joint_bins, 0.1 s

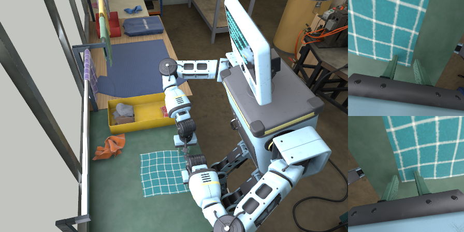R joints 109 25 -116 122 72 -68 14, 340 -86 22, 1 0 -100, 100 -5 1, 38. L joints 95 34 -101 123 67 -81 -1, 348 113 21, 0 0 -100, -100 4 0, 38. Torso joints 445. Base. Camera 564 574 1086, -16 -64 -75, -97 22 2

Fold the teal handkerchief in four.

128 128 128 128 128 128 128 88 128 128 128 128 128 128 128 88 128 128 128 128
